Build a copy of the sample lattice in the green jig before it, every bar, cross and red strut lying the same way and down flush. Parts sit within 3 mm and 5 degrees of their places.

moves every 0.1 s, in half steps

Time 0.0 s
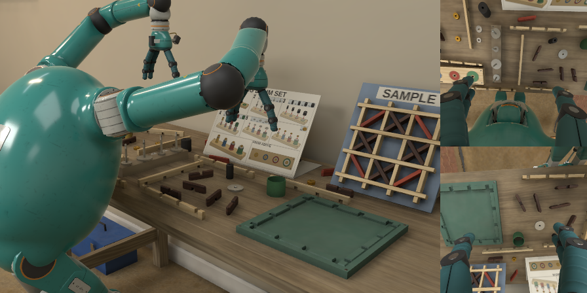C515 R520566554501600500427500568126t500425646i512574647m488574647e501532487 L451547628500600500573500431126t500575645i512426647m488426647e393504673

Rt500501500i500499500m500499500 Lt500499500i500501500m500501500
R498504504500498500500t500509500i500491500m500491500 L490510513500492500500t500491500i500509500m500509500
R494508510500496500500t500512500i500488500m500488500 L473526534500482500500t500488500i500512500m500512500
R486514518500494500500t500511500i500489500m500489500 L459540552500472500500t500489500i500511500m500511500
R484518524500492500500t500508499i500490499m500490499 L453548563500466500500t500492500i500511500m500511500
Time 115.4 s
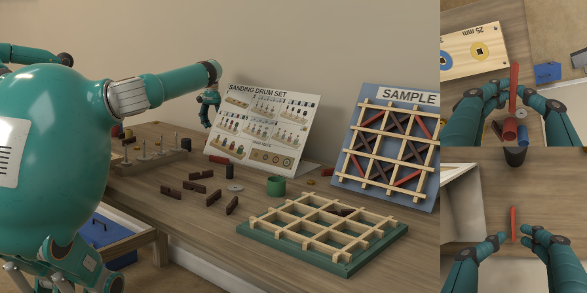C515 R489609724499600500422500562022t500480645i512519647m488519647e485548649 L340603728500600500448500586006t500511645i512489646m488489646e277533688

hold
R501536503
R504568506i500499500m500499500
R503566503501500498500t500504499i500496499m500496499e497528507
R501542503t500503500i500496500e500514500
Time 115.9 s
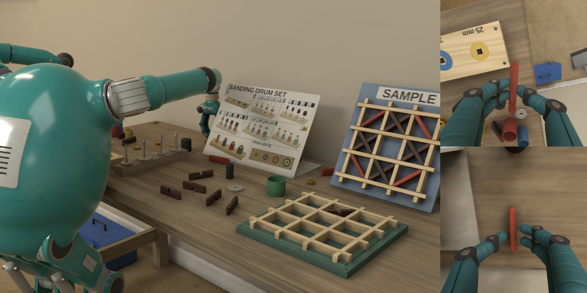C515 R489621725500600500422500562019t500481645i512517646m488517647e484553650 L340604728500600500448500586006t500511645i512489646m488489646e277533689

R500528500t500504500i500495500m500494500e500510500
R500520500t500504500i500496500
R500510500t500504500i500495500m500495500
Rt500504500i500495500m500494500
Rt500499501i500495500m500494500
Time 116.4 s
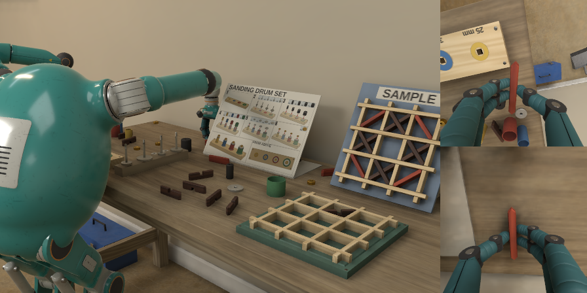C515 R489624725500600501422500562009t500485646i512512647m488511647e484554650 L340603728500600500448500586006t500511645i512489646m488489646e277533688

Rt500504498i500497498m500496498
Rt500515493i500490495m500490495
Rt500525487i500484492m500484491
Rt500526486i500482491m500482491
Rm500481491
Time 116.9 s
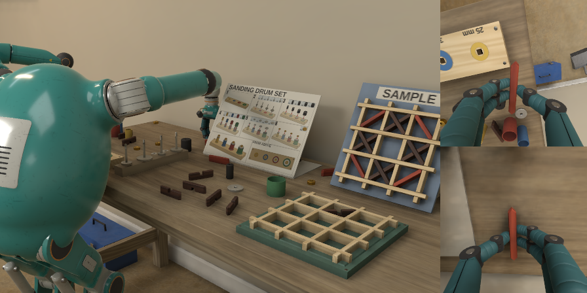C515 R489624725500600501422500562006t500487644i512510646m488510646e484554650 L340603728500600500448500586006t500511645i512489646m488489646e277533688

Rt500524487i500481491
hold
R500494500 L504500500500502500500
R500472500 L525498497500506500500
R498448499 L552496495500512500500
R486428492 L577496492500516500500
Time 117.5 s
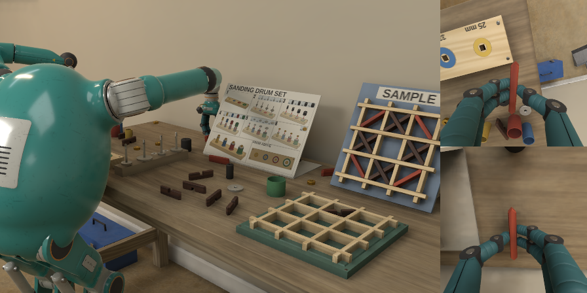C515 R489618725500600501422500562006t500487644i512510646m488510646e484552650 L346603727500600500453500588006t500511645i512489646m488489646e281533691

R471422482499500502500 L591494490500520500500e566494534
R449434471499498502500 L595494489501522498500e573492532
R432454461499494502500 L595494489501522498500e577496529
R422474457499492502500 L595496489500520500500e578500525
R418486453497492501500 L594496491500520500500e582498521
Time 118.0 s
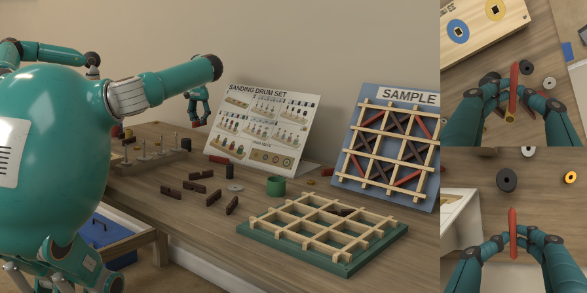C515 R474603716500600501419499559006t500487644i512510646m488510646e491541642 L371602725500600500471500596006t500511645i512489646m488489646e302532700

R415486454497494501500 L597494490500522500500e584502517
R419490456499494502500 L593494488500520500500e585506513
R430492460499494502500 L579496491501518498500e572506508
R444494468499494502500 L563496493501514498500e558500502
R468496483 L536498497e532500500
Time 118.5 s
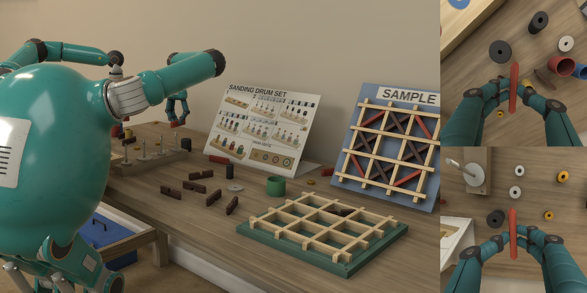C515 R454600704500600501416499554006t500487644i512510646m488510646e492537639 L395600722500600500488500599006t500511645i512489646m488489646e323533703

hold
hold
hold
R500500500 L500500500500502500500 B500499498
B498496493
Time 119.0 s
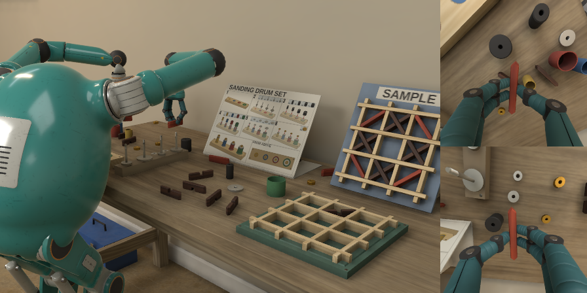C515 R453600703499600500416499554006t500487644i512510646m488510646e492536639 L396600722501600500489500599006t500511645i512489646m488489646e324533703

B497492486
B495488478
R503500499500500500500 B494484470
B492480464
B490477458
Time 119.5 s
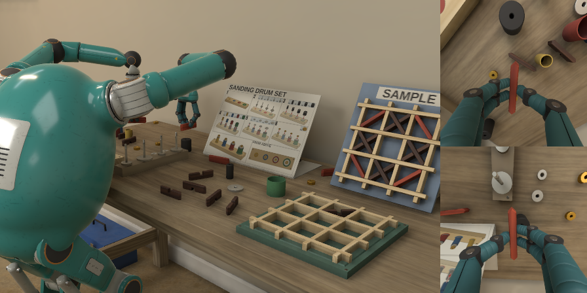C515 R470600690499600500421499562006t500487644i512510646m488510646e502536623 L415600714500600500499500600006t500511645i512489646m488489646e341533701

B489474452
R501498498 B488471446
B486469442
B485467439
B485465436
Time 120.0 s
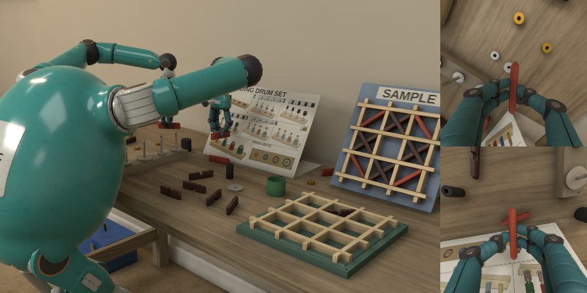C515 R502600654499600500436499577006t500487644i512510646m488510646e520536581 L453600689500600500520500598006t500511645i512489646m488489646e379533692

B484464433
B484464432
B484464431
B484464432
B484464433
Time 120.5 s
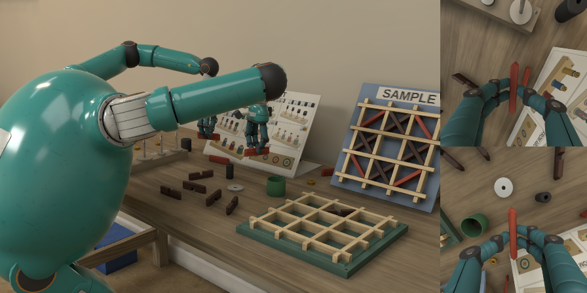C515 R530600602499600501458499591006t500487644i512510646m488510646e529536527 L492600649500600500545500590006t500511645i512489646m488489646e421533671

B484465435
B485467438
B486469442
R499500502498500499500 B488472447
R499500502 Lt500477488i500521490m500520490 B489474452
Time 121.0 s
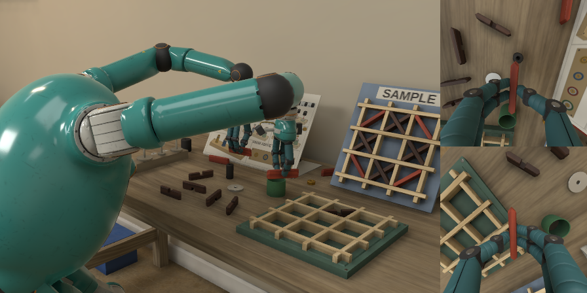C515 R543600550500600501480499598006t500487644i512510646m488510646e524536478 L517600604500600500564500577006t500511645i512489646m488489646e453533643

B491477457
B492480463
B493484470
B495488478
B497492485
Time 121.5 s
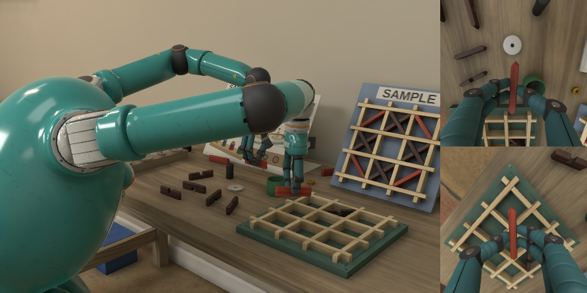C515 R545600520500600500493500600006t500487644i512510646m488510646e517536452 L526600577500600500573500568006t500512645i512489646m488489646e468533624

B499496492
hold
L499500502
hold
hold
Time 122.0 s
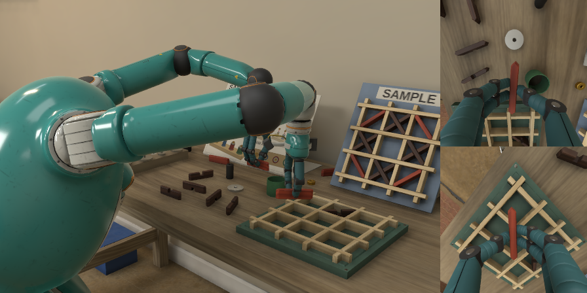C515 R545600518500600500494500600006t500487644i512510646m488510646e516536449 L527600575500600500574500567006t500512645i512489646m488489646e469533622

R504500495
R518504477
R535508456
R551512439503500499500
R560516427504500500500
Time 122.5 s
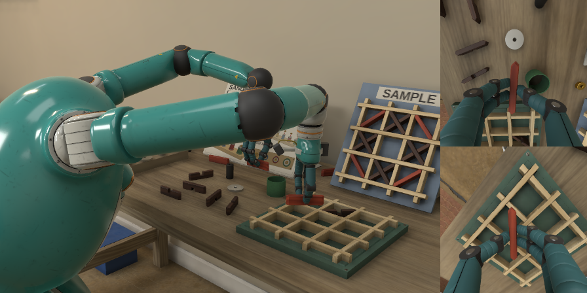C515 R553602509500600501494499600006t500487644i512510646m488510646e516538444 L527600575500600499574500567006t500512645i512489646m488489646e469533622

R562524424505502498500e491512464
R560532427505502498500
R543542446
R525548469
R513532488
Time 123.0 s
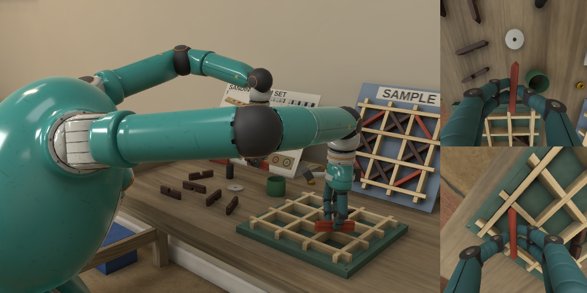C515 R566611493500600504495496600006t500487644i512510646m488510646e514544438 L527600575500600500574500567006t500512645i512489646m488489646e469533622

hold
hold
hold
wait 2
R499500502
hold
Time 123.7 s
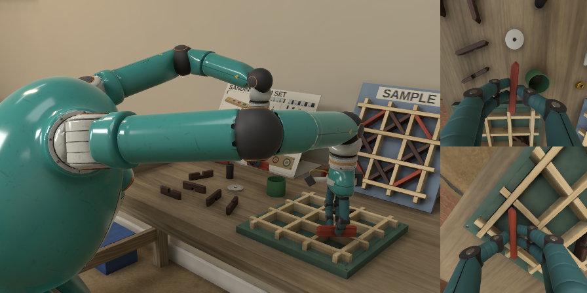C515 R567613493501600504495496600006t500487644i512510646m488510646e515545438 L527600575500600500574500567006t500512645i512489646m488489646e469533622

hold
hold
R497506501503498499500
R496514500505498498500
R496518498504500500500
R498516499t500523488m500480490
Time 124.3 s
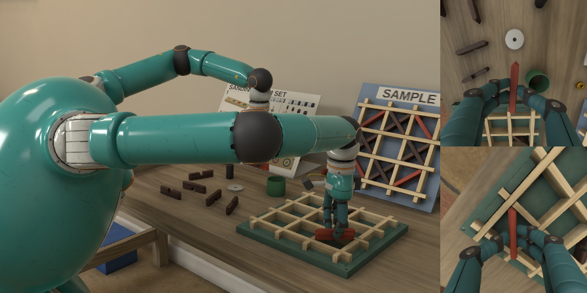C515 R566615494501600507495493600006t500487644i512510646m488510646e514546436 L527600575500600500574500567006t500512645i512489646m488489646e469533622

R500518500
R500520500
R500522500
R500520500
R500514500
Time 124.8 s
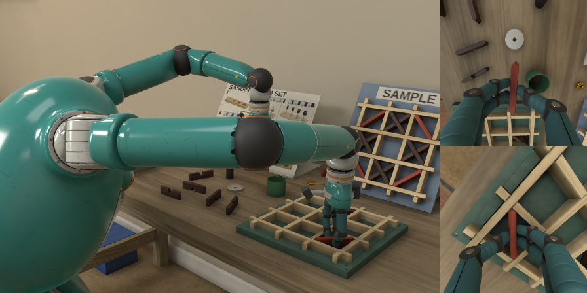C515 R566621494501600507495493600006t500487644i512510646m488510646e515548436 L527600575500600500574500567006t500512645i512489646m488489646e469533622

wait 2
R500500500t500518491i500486494m500485493
R502500501t500506497i500495498m500495498
Rt500499500i500501500m500501500
Rt500498500i500502500m500502500
R500498500t500497500i500503500m500503500
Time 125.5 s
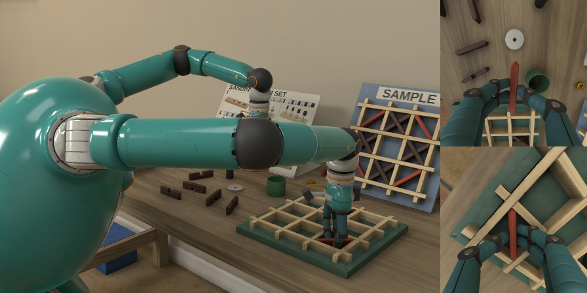C515 R566621494501600507495493600010t500485645i512512646m488512647e515549437 L527600575500600500574500567006t500512645i512489646m488489646e469533622

R500494500
R500480500i500502500
R499466497i500503500m500504500 L500500496500502500500
R501474483496502500500e497482497 L506502470500510500500
R499492470490504503500t500500501e497488497 L512504440500522500500
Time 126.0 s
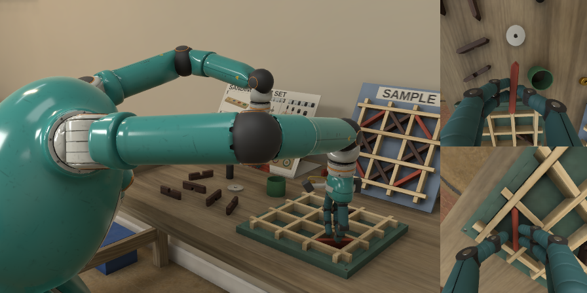C515 R566616491501600505496495600016t500483645i512516646m488516647e514546436 L528601570500600499578500563006t500512645i512489646m488489646e470533620

R499506476490502503500t500499501e498496499 L517506416500530500500
R501508492 L520508402501534503500
R500506500500500500500i500501500 L520510398500536504500
R500500500 L519510400500538504500
R501474498 L519508400500538504500
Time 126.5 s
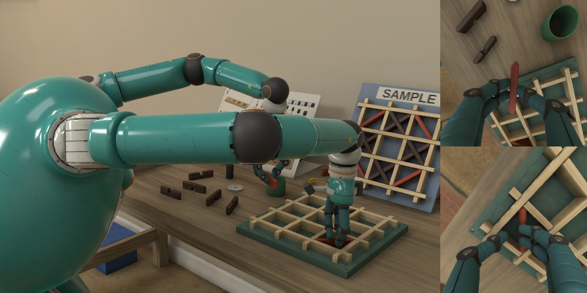C515 R566616489500600502496498600017t500482646i512517646m488517646e514546436 L533603544496600501594503533006t500512645i512489646m488489646e481537599

R496450494 L519512400500536504500
R479450466498500499500 L519518400498536504500
R464466434496500500500 L517524405498534504500
R462480428497500501500 L511538425499524502500
R466490441 L506546448498514499500
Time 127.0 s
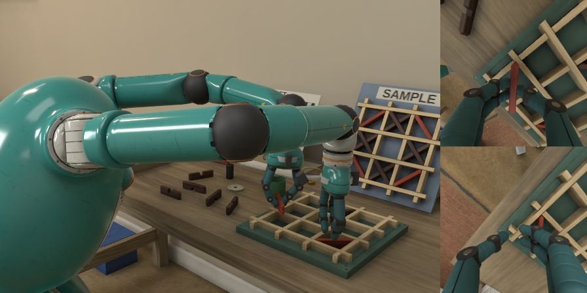C515 R559606476501600500496500600018t500482646i512517646m488517646e507540425 L537610520493600501600507505006t500512645i512489646m488489646e485546569

R481496466 L505532478499506497500
hold
L502500501
hold
hold
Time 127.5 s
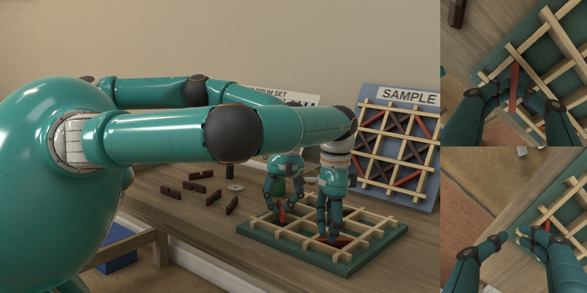C515 R558606473500600500496500600018t500482646i512517646m488517646e505540421 L538613518494600501600506503006t500512645i512489646m488489646e485549566

L498506499
L498514499499498502500
L500518500
L500518500
L500520500
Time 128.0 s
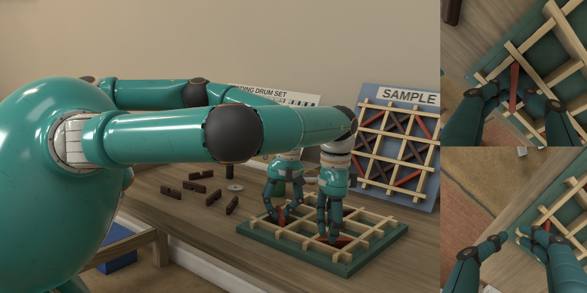C515 R558606473500600500496500600018t500482646i512517646m488517646e505540421 L538617518493600501600507504006t500512645i512489646m488489646e485551566

L498520499
L500522500
L500522500
L500514500
hold
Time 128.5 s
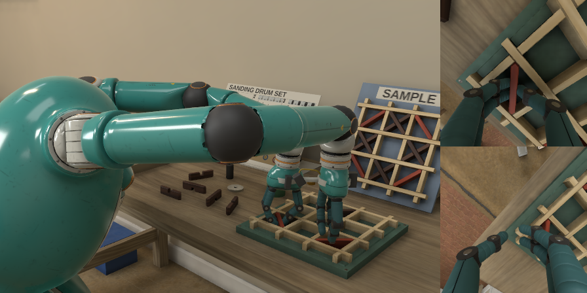C515 R558606473500600500496500600018t500482646i512517646m488517646e505540421 L538622518493600501600507504006t500512645i512489646m488489646e485554566

hold
Lt500482492i500516493m500516493
L501500498t500494498i500506498m500505498
Lt500501500i500499500m500499500
Lt500502500i500498500m500498500
L500500500t500503500i500497500m500497500
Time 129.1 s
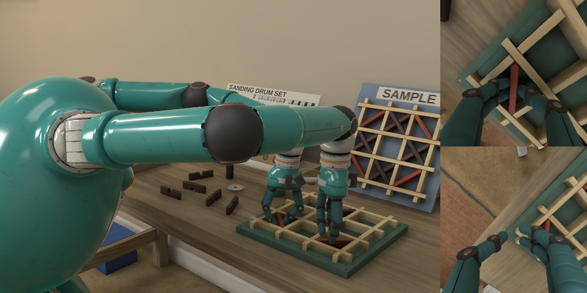C515 R558606473500600500496500600018t500482646i512517646m488517646e505540421 L538621518493600501600507504011t500514645i512487647m488486646e485554565

L500492500i500497500
L498464504m500498500
R496500505t500497500i500503500m500503500 L495438511500498500500t500501500i500498500
R485500526500498500500 L484440545500488500500t500502500m500499500
R472500551e508492516 L471456581500476500500i500499500m500499500
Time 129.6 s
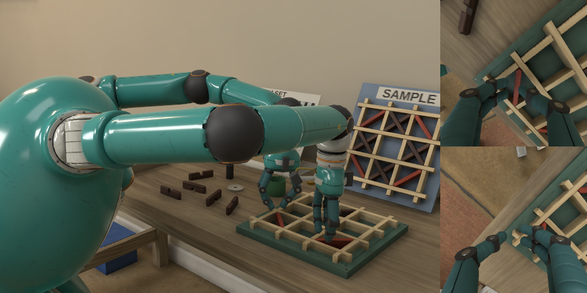C515 R555606477500600500496500600022t500480646i512519646m488519646e505540421 L535610524493600501599507510016t500517645i512484647m488484646e486546573

R462500573500496500500e514490525 L465476602501468498500m500499500
R454498587500496500500e522496537 L461490607503464499500
R450500590500496500500e524496542 L461496607503462499500e473474612
R451500588499496502500e525496549 L462498608502462501500e464472604
R452500591500494500500e526498554 L462498608502462501500e457478599
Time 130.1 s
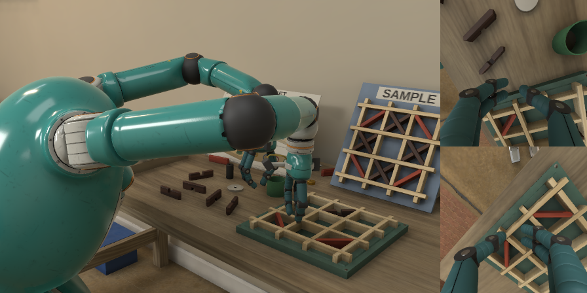C515 R542606500500600500492500600023t500479646i512520646m488520646e511538432 L525607554495600500590504544017t500518645i512483647m488483646e479538606

R450500592500494500500e524498557 L461500605503462499500
R450500590e524500564 L461502605503462499500
R450500590502496501500e521498569 L461500605501462498500
R452500591502494501500 L461498605500462500500
R452500591 L461500607502462501500
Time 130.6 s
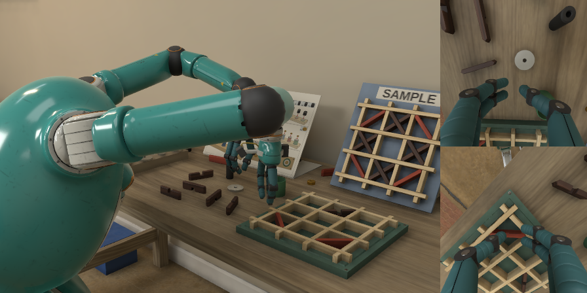C515 R528606525500600500487500599023t500479646i512520646m488520646e517538450 L514607583497600500568503573017t500518645i512483647m488483646e463534630

R452500591500496500500 L461500605503462499500
R450500590500494500500e508496585 L461500605503462499500
R450500590e501494587 L461500605500462500500
R454500587502496501500 L461500605500462500500
R458500576502496501500 L463498606501462498500e423496540
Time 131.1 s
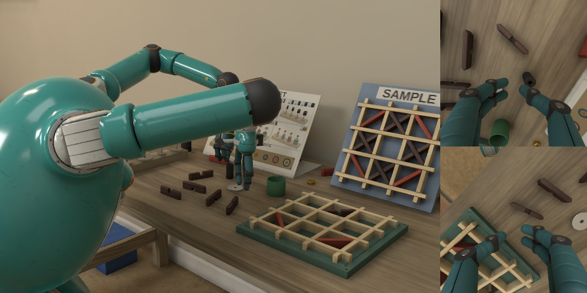C515 R515606550499600500483500599023t500479646i512520646m488520646e518538474 L503607612498600499537501593017t500518645i512483647m488483646e442534647

R466500562500496500500 L463498606503462499500e424496534
R479500535 L461498605503462499500e426498528
L461500605501462498500
L464498604501462498500
L461500605500462500500
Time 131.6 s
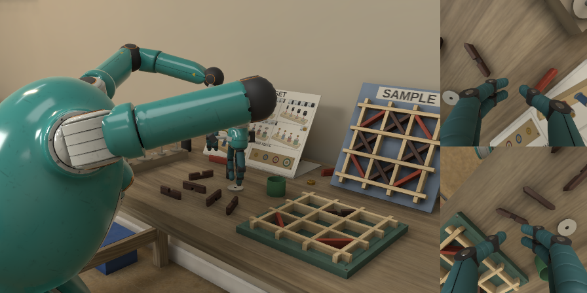C515 R511606556500600500482500598023t500479646i512520646m488520646e517538482 L492607641500600499501501600017t500518645i512483647m488483646e422534654

L461500605500462500500
L462500603502464501500
L467500592502468501500
L472500575500472500500
L484500543500484500500
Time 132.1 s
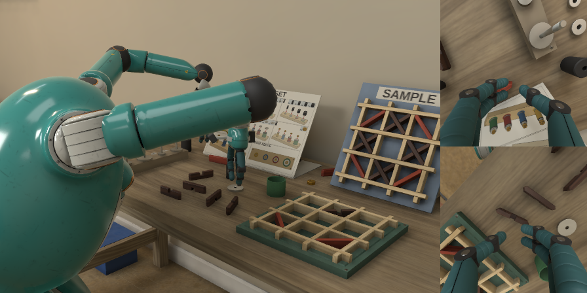C515 R511606556500600500482500598023t500479646i512520646m488520646e517538482 L483607666500600499471501596017t500518645i512483647m488483646e410536656

hold
hold
hold
B500501501
B501504505
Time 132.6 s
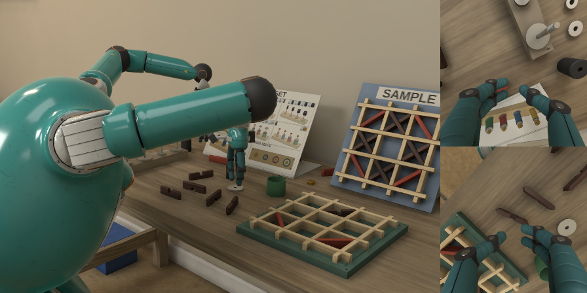C515 R511606556499600500481500598023t500479646i512520646m488520646e517538482 L483607666500600499471501596017t500518645i512483647m488483646e410536656

B503510514
B505517524
B506524532
L498502504 B507528539
B508531543
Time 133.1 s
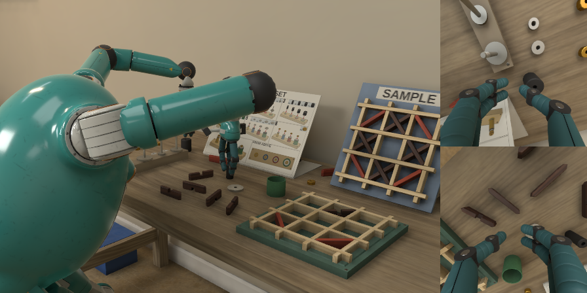C515 R505606580499600500470500595023t500479646i512520646m488520646e519538504 L464607687500600499460501592017t500518645i512483647m488483646e395536667

B508533546
B508533545
B507531543
B507528538
B506523532
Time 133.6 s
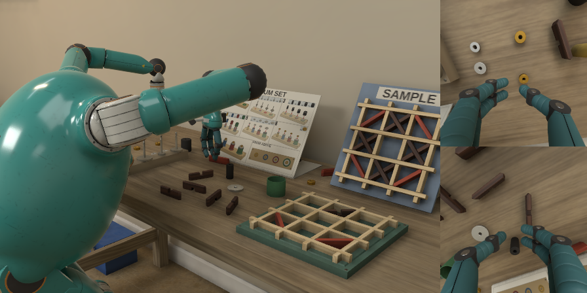C515 R491606614500600499455501589023t500479646i512520646m488520646e517538542 L434607712501600499446501584017t500518645i512483647m488483646e368536682

B504517524
B502510514
L502498496502500501500
L502498496
hold
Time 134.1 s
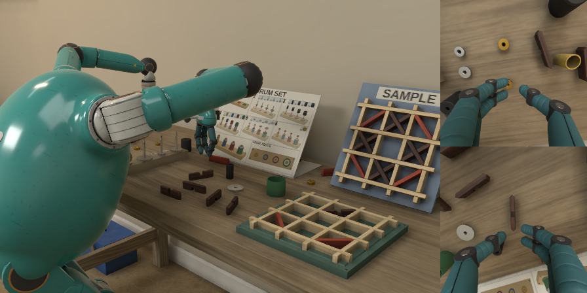C515 R488606620500600499452500588023t500479646i512520646m488520646e516538552 L427607716500600500443500582017t500518645i512483647m488483646e360536685

hold
hold
R500522500
R500544500
R500552500503500499500
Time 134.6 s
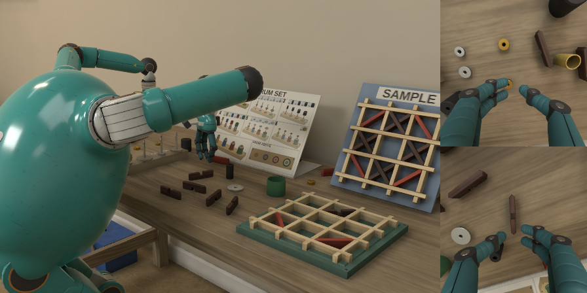C515 R487612620500600500452500588023t500479646i512520646m488520646e516541553 L427607717500600500443500582017t500518645i512483647m488483646e360536685

R499548502t500503500i500497500m500497500
R497546501t500505498i500497499m500497499
R500540500t500503500i500498500m500497500
R500528500t500505500i500496500m500496500
R500518500t500503501i500497501
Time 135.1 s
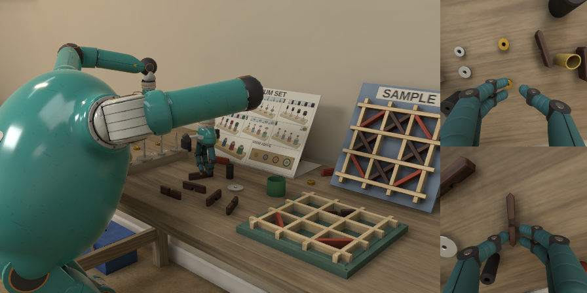C515 R487622621500600501452500588015t500484645i512516646m488516646e517547554 L427607717500600500443500582017t500518645i512483647m488483646e360536685

R500510500t500504500i500496500m500496500
Rt500505500i500496500m500496500
Rt500505500i500495500m500496500
Rt500499500i500498500m500501500
Rt500509495i500493497m500493497
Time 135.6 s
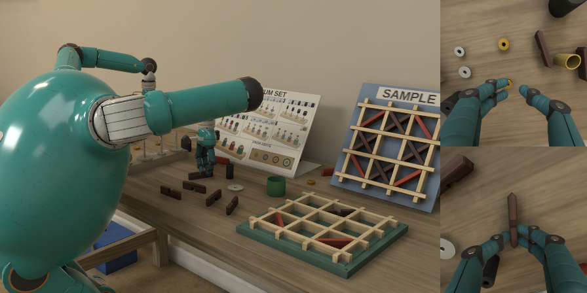C515 R487623621500600501452500588010t500486646i512513647m488513647e517548554 L427607717500600500443500582017t500518645i512483647m488483646e360536685

Rt500519490i500487494m500486494
Rt500526485i500482491m500480491
hold
Rt500524487i500482491
hold
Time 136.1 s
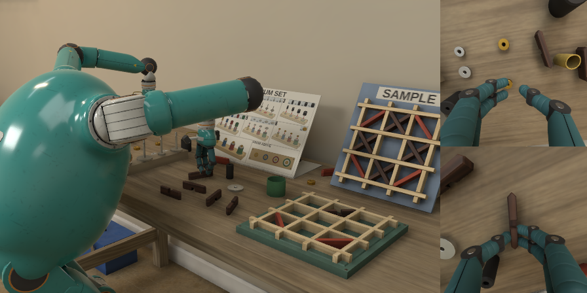C515 R487623621500600501452499588006t500489644i512512646m488512646e517548554 L427607717500600500443500582017t500518645i512483647m488483646e360536685

hold
hold
R501500498
hold
R501500498
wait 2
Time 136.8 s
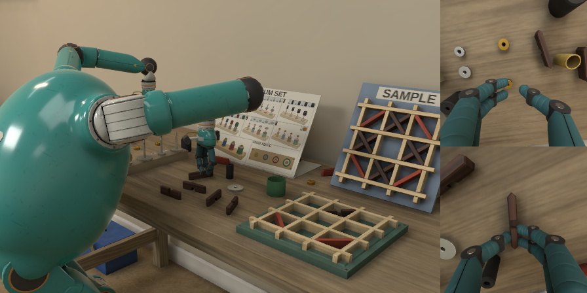C515 R487623620500600501452499588006t500489644i512512646m488512646e517548553 L427607717500600500443500582017t500518645i512483647m488483646e360536685

R500468500e499476497 L483502521500494500500t500503500i500497500m500497500
R503436497e500458489 L466502542500486500500
R515418485500502500500e507454473 L450502559500480500500
R533418468e514452456 L443504572500478500500
R556444447497504501500 L441504575500476500500
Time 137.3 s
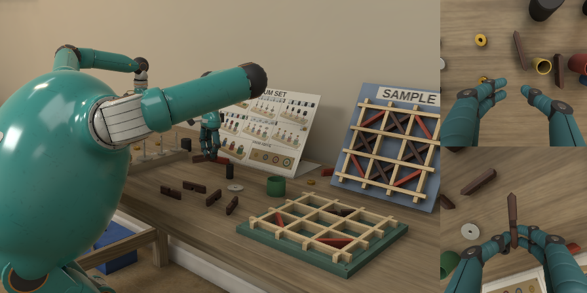C515 R493606615500600501453499588006t500489644i512512646m488512646e518538547 L415608731500600499431501572023t500521645i512481647m488481646e358537684

R570470436497506501500 L441504575502474501500
R567490437 L439504575502474501500
R556496447500504500500 L440504573502476501500
R531498472 L448504563500480500500
L460502551500484500500
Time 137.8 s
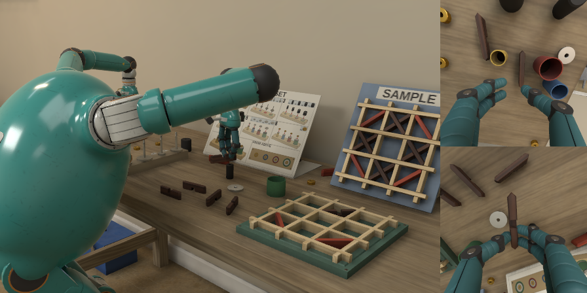C515 R506603603500600501457499590006t500489644i512512646m488512646e524537530 L400609750501600499417501555023t500521645i512481647m488481646e362540686

R500500500 L479502530
L494502508502498501500
hold
L500498500
hold
L500506500
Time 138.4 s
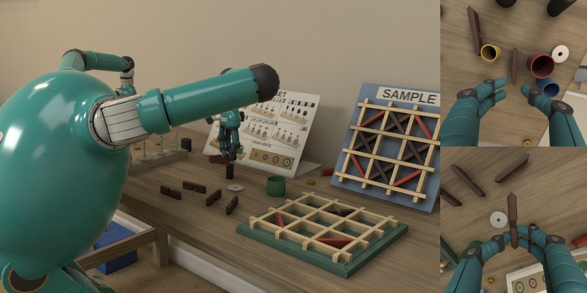C515 R506603603500600500457500590006t500489644i512512646m488512646e524537530 L398609753500600500415500553023t500521645i512481647m488481646e363541687

L501534503
L500562504t500498500i500502500m500502500
L500560504499500502500t500495499i500504499m500503499e517516505
L499544502t500497500i500504500m500503500e512510503
L500528500t500496500i500505500m500504500e506506500
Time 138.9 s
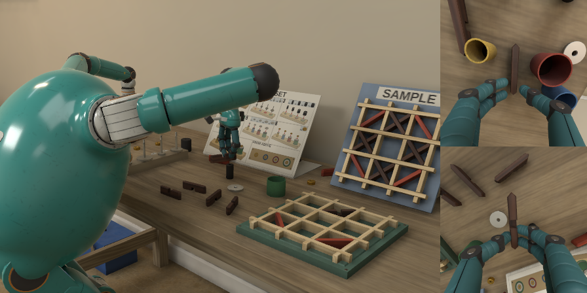C515 R506603603500600500457500590006t500489644i512512646m488512646e524536530 L398621753500600500415500553017t500517645i512483646m488483646e367545688

L500520500t500496500i500505500
Lt500496500i500505500m500504500
L500502500t500496500i500505500m500504500
Lt500501500i500501500m500504500
Lt500499500i500502499m500501500
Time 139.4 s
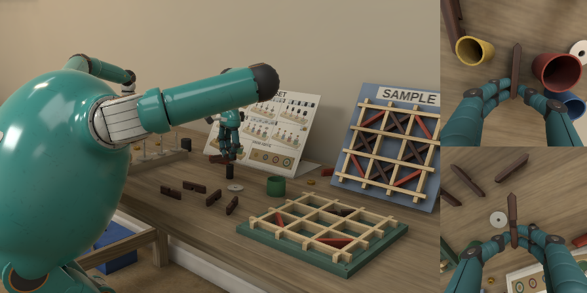C515 R506603603500600500457500590006t500489644i512512646m488512646e524537530 L398624753500600500415500553010t500514646i512488647m488487647e367546688

Rt500523488m500480491 Lt500490495i500509496m500507497
Lt500479490i500516493m500513494
Lt500474486i500520490m500518491
Lt500476487
Li500520490m500518491
